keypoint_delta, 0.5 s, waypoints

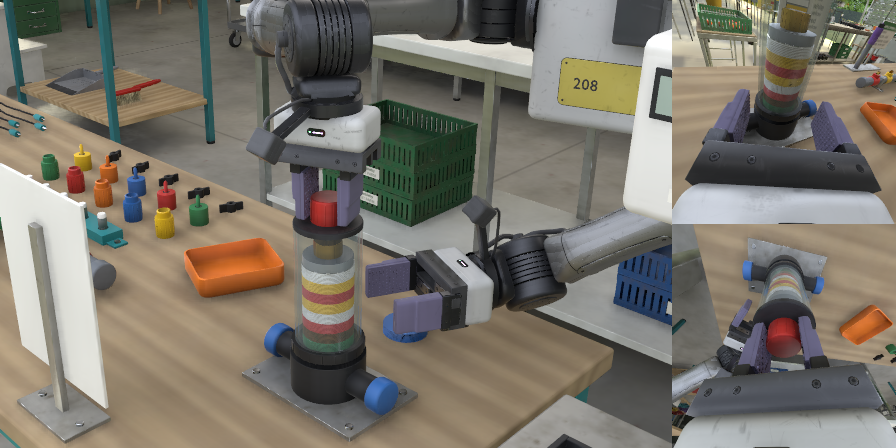R -8 361 841, 0 100 0, -92 0 38, 35. L 60 481 866, -95 0 -33, -33 0 95, 74. Base. Camera 582, 0 41 91, 100 0 0

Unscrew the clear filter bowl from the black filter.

R501500500512501494484500506 L500500500 B500500500
